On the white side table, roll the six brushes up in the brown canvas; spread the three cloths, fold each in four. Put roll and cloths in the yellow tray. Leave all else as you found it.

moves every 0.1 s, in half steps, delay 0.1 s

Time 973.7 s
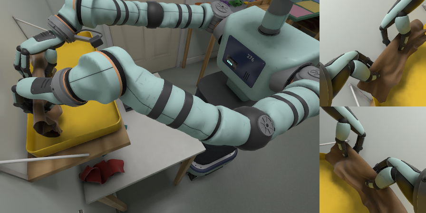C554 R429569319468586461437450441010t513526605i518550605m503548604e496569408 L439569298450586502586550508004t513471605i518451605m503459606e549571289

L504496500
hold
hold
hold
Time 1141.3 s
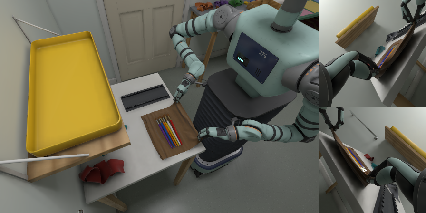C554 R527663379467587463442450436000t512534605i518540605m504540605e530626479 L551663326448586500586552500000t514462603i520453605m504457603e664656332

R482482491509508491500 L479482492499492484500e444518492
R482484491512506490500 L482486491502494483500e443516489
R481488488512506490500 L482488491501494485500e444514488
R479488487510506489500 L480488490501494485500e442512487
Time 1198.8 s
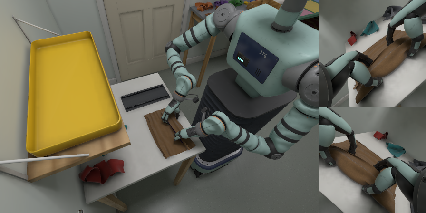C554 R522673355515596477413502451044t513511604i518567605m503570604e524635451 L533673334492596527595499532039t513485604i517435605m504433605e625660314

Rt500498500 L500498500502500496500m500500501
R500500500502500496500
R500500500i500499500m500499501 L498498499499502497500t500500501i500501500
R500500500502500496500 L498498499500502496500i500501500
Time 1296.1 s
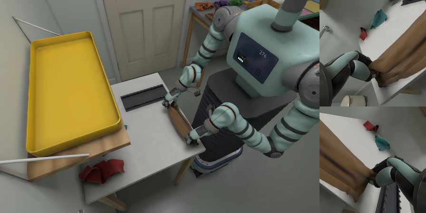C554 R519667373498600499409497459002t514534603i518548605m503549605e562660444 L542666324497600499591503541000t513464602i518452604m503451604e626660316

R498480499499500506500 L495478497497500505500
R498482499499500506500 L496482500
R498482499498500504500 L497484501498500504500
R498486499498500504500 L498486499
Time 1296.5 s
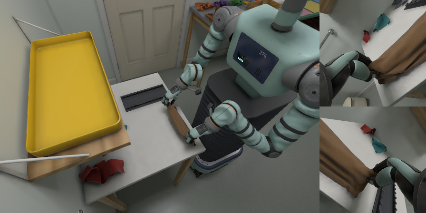C554 R518663372494600497409493460002t514534603i518548605m503549605e562659443 L541663324494600497591507541000t513464602i518452604m503451604e624660316

R500490500 L498490499499500502500t500496499
L500494500499500502500
hold
L502496501
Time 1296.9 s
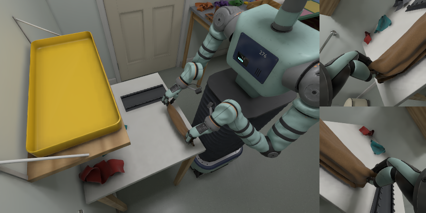C554 R517661372492600497409491460002t514534603i518548605m503549605e561659442 L540661323492600496591509541000t513464602i518452604m503451604e624660316

hold
hold
hold
hold
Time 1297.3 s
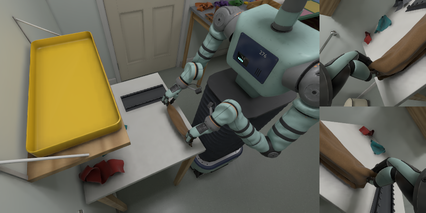C554 R517661372492600497409491460002t514534603i518548605m503549605e561659442 L540661323492600496591509541000t513464603i518452604m503451604e624660316

hold
hold
hold
hold
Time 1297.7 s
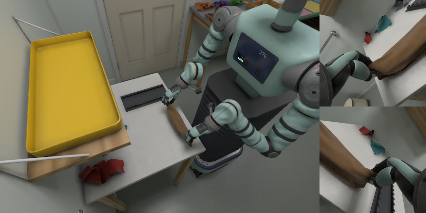C554 R517661372492600497409491460002t514534603i518548605m503549605e561659442 L540661323492600496591509541000t513464603i518452604m503451604e624660316

hold
R500490500e485496504 L500490500
R496484500499498502500e476494504 L496484500499502502500
R494478499e478494500 L494478499e483496489
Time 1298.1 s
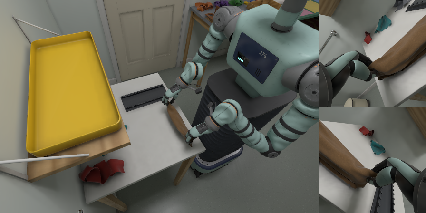C554 R517660372492600497409491460002t514534603i518548605m503549605e560659442 L540660323492600496591509541000t513464603i518452604m503451604e623660316

R494472499497498501500e479494494 L492472498499500502500e479494485
R492466498e484494487 L490466497500500504500e472492484
R489464499498500504500e487496482 L489464499e471492490
R489460499e477492484 L487462498498502504500e465490489
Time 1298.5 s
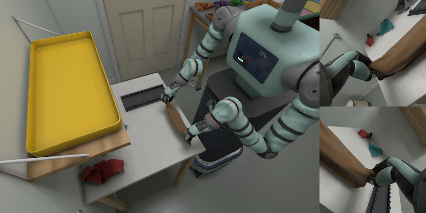C554 R515655372491600495410490458002t514534603i518548605m503549605e556658441 L538655323490599496591511540000t513464603i518452604m503451604e618659314

R489458499498498504500e466486488 L487458498498502504500e462488486
R487456500498498504500e472488484 L486456497498502504500e462488492
R487454500498498504500e471486481 L485454499498502504500e459486493
R487454498499498506500e466482483 L485454499498502504500e458482486
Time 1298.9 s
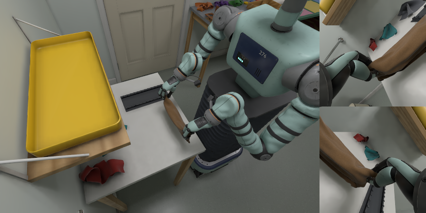C554 R512646371489599494410487458001t514534603i518548605m503549605e551655437 L534646322487599495591514539000t513464603i518452604m503451604e610657312

R487454498e470484480 L486454497498502504500e459480484
R487454498498498504500e471482481 L486454497498500504500e460478482
R487454498498498504500e467480486 L487454498498500504500e461476480
R487454500498500504500e463476488 L487454498498502504500e462476486
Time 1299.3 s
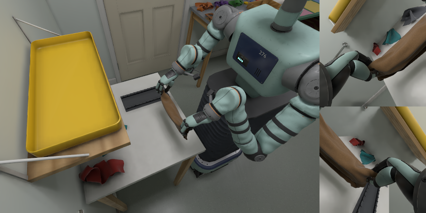C554 R509637370486599493411484456001t514534603i518548605m503549605e544652433 L530637322485599494591516538000t513464603i518452604m503451604e601653309

R487454500498500504500e464476487 L487454500498502504500e462480496
R487452498497498505500e471478481 L487452500497502505500e461478498
R487450498e472476479 L487450498e462474492
R485448499498498504500e466470483 L487448498500500504500e459470488
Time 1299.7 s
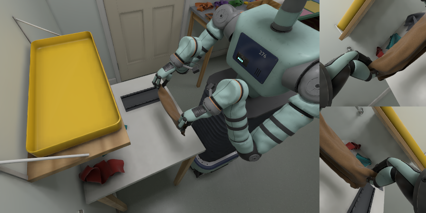C554 R505627370483598491412481456001t514534603i518548605m503549605e537647429 L527627321482598493591520536000t513464603i518452604m503451604e592648308

R485446499497498505500e462466488 L485446499499502506500e460468487
R485446499497500505500e464466487 L485446499497502505500e461464485
R485444499497500505500e464462487 L485444499497502505500e462448459
R487442498497498505500e438438521 L487442500497502505500e470426422
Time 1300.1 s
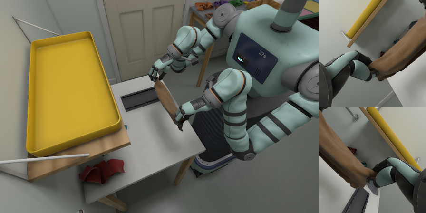C554 R501616369480597490413477455001t514534603i518548605m503549605e530640425 L523616320478597492591523535000t513464603i518452604m503451604e583641306

R487442498497498505500e427424539 L487444498497500505500e474420422
R486444502e440428530 L487444498500500504500e477426444
R486446502496500503500e456436521 L488444501500502504500e479434461
R487444500496498504500e465440516 L488444501500502504500e482436469
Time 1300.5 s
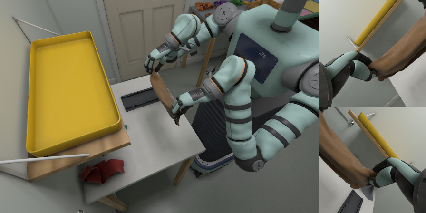C554 R497605369477596488415474455001t514534603i518548605m503549605e517626430 L519605320475596490590527534000t513464603i518452604m503451604e577624291

R489444499497498505500e471444513 L489444499499502506500e486440475
R489448499e475446510 L487448498e487446480
R487450498498500504500e479448510 L487448498498500504500e487448485
R486450497497500505500e482450509 L487448498497500505500e491448487
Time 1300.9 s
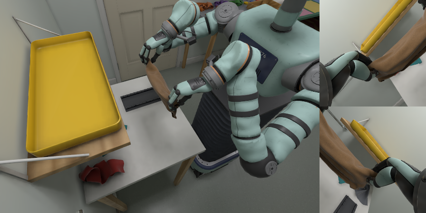C554 R493594368474596486416470455001t514534603i518548605m503549605e509612434 L515593319472595490590530533000t513464603i518452604m503451604e574610285

R485448499497500505500e485452508 L487448498499500506500e493450487
R485446499496500504500e487452507 L486448497500500504500e493452492
R486446497e490452506 L486446497498500504500e494450495
R487446496498500504500e493452505 L486446497497500505500e494452495
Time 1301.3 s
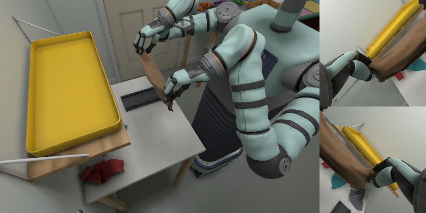C554 R489583368471594485417467456001t514534603i518548605m503549605e505599437 L511583318469594489589533533000t513464603i518452604m503451604e572597281

R487448498497500505500e493456505 L487450498499500506500e497456496
R487454498e496470498 L487454498t501496498e495470502
R490460497498498504500 L488458496500502504500
R492468498498500504500 L492468498
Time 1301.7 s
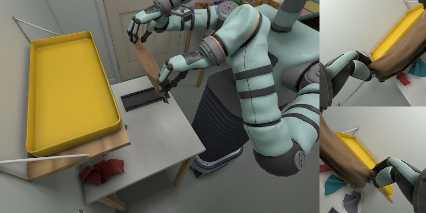C554 R485572367469593483417465456001t514534603i518548605m503549605e504589437 L507572318467593488588536532000t513464602i518452604m503451604e571586281

R496476500498500504500 L496478500498500504500
R500486500 L500486500
L504492502
hold
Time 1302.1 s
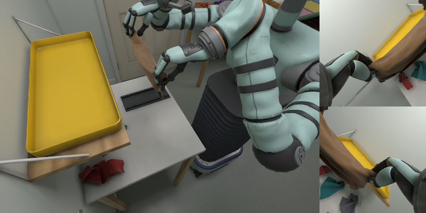C554 R483568366467593482418463456001t514534603i518548605m503549605e504587436 L505568317465593487587538532000t513464602i518452604m503452604e570584282

hold
hold
hold
hold
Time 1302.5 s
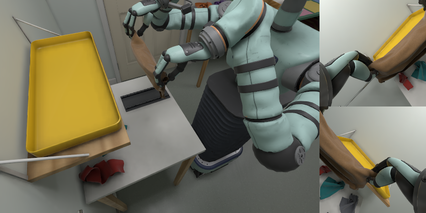C554 R483568366467593482418462456001t514534603i518548605m503549605e504587436 L505567317464593487587538532000t513464602i518452604m503452604e570584282

R504494500
hold
R504496502
hold
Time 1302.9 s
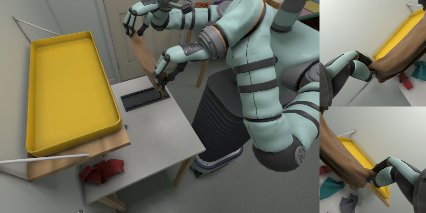C554 R483567366467593482418462456001t514534603i518548605m503549605e504586436 L505567317464593487587538532000t513464602i518452604m503452604e570584282

hold
B502500500
B511500500
L503498499 B524500500
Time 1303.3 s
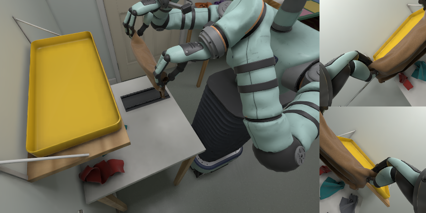C554 R483567366467593482418462456001t514534603i518548605m503549605e504587436 L505567317464592487587538532000t513464602i518452604m503452604e570584282

B532500500
B532500501
B524500501
hold
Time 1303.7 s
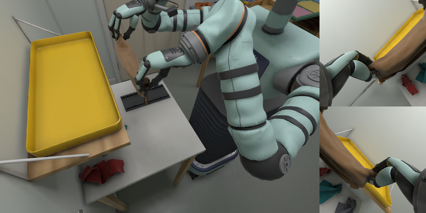C554 R471568360467593483418463456001t514534603i518548605m503549605e493587431 L493568311465593487587537532000t513464602i518452604m503452604e559585277

hold
hold
L509494504
R489504495499500497500
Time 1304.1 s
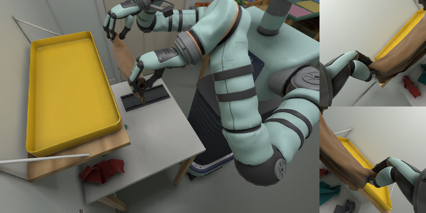C554 R471567361466592482419462456001t514534603i518548605m503549605e490586430 L494566311464592487587539532000t513464602i518452604m503452604e557583275

R486506493
hold
hold
hold
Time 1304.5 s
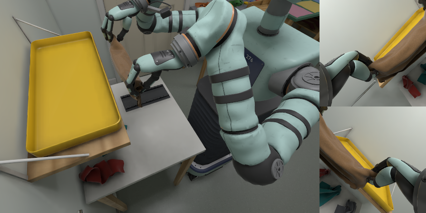C554 R469568359468593482418463456001t514534603i518548605m503549605e490587430 L491568310465593487587537532000t513464602i518452604m503452604e557584276

hold
hold
hold
hold
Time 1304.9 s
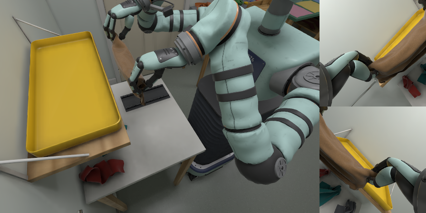C554 R470567360467593482418462456001t514534603i518548605m503549605e490587430 L492567311464592487587538532000t513464602i518452604m503452604e557584276

hold
hold
hold
hold
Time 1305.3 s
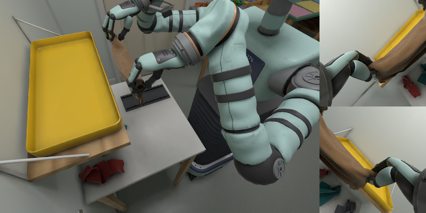C554 R470568360467593482418463456001t514534603i518548605m503549605e490587430 L492567311464593487587538532000t513464602i518452604m503452604e557584276

hold
hold
hold
hold
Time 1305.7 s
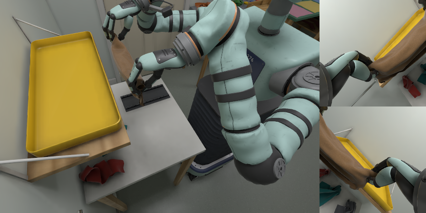C554 R470568360467593482418463456001t514534603i518548605m503549605e490587430 L492567311464593487587538532000t513464602i518452604m503452604e557584276

hold
hold
hold
hold
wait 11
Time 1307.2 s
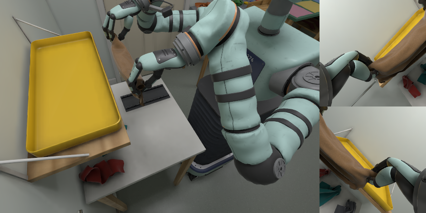C554 R470568360467593482418463456001t514534603i518548605m503549605e490587430 L492567311464593487587538532000t513464602i518452604m503452604e557584276

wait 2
R495496497 L495496497
R486494493 L486494493
R479492489499500502500 L478494491499500502500
R470492488 L470492488
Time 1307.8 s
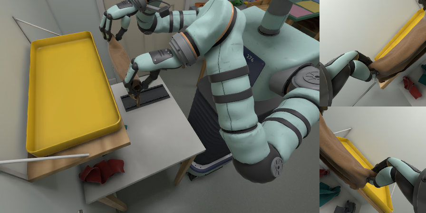C554 R467567359467593482418463456001t514534603i518548605m503549605e490587429 L489567310464593487587538532000t513464602i518452604m503452604e556585277

R467492486498500504500 L467492486
R465492485 L465492485499500502500
R463492484 L464492482498500504500
R464492482498502504500 L462494481
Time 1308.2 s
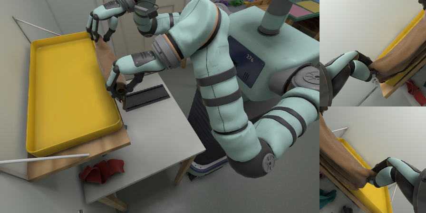C554 R459566355466592481419461456001t514534603i518548605m503549605e491588425 L481566306464592486587539532000t513464602i518452604m503452604e554585279

R466492483 L463494484500500504500
R468494484498500504500 L467494486
R469496487 L469496487498500504500
R469498487498500504500 L470498485498500504500
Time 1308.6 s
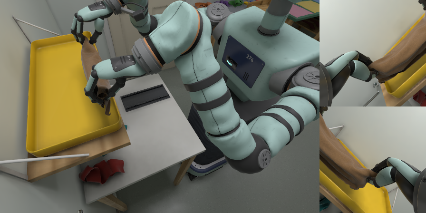C554 R450566351465592481419460457001t514534603i518548605m503549605e491587422 L472566302462592486586540532000t513464602i518452604m503452604e552585281

R469498487497500505500 L470498485498500504500
R468500484 L467500486500500504500
R468502484498500504500 L467502486500500504500
R470502485 L468502484498500504500
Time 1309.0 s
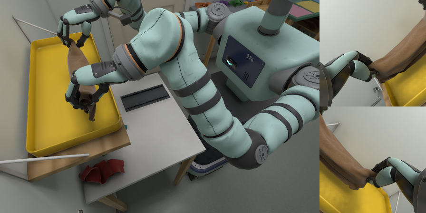C554 R442566347463591480420458457001t514534603i518548605m503549605e491586419 L464566299461591486585542532000t513464602i518452604m503452604e551584283

R470504488498500504500 L471502486498500504500
R472504488 L472504488500500504500
R474504489498500504500 L476506490500500504500
R479504489 L480506490498500504500
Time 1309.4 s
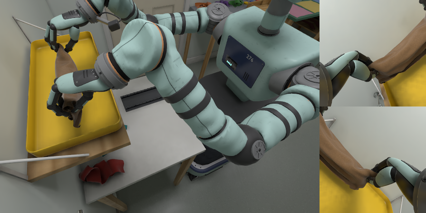C554 R435568344461590480421456458001t514534603i518548605m503549605e492585417 L457568295459590485584544531000t513464602i518452604m503452604e550582285

R486506493496500503500 L484504492498500504500
R491506496 L489504495
R495506497499500502500 L495508497
R496508498 L496510498499500502500
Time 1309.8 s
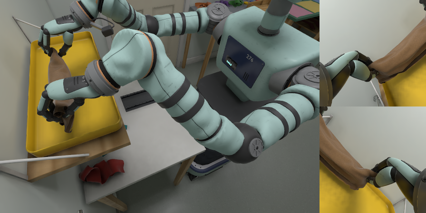C554 R431570342460589478421455458001t514534603i518548605m503549605e492585416 L453570293458589484584545531000t513464602i518452604m503452604e549583286

R496512498499500502500 L498512499498500504500
R498514499498500504500 L499512497
R500514500 L499512497
R500512500 L500514500
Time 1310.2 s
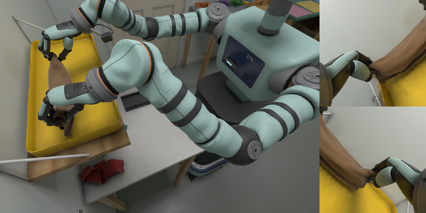C554 R430573342459588478422453458001t514534603i518548605m503549605e492587416 L451573293456588484583547531000t513464602i518452604m503452604e549585286

R501512498 L502512501
R502510501 L502510501
R504508502 L504508502
R505506503 L505506503
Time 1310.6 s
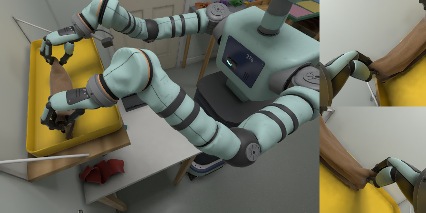C554 R429577342458588478422453459001t514534603i518548605m503549605e492590417 L451577293456588484583547531000t513464602i518452604m503452604e550587285

R507504504 L508504502
R509504504 L510504503
R510504503501500498500 L509504504501500498500
R512502504 L511504505
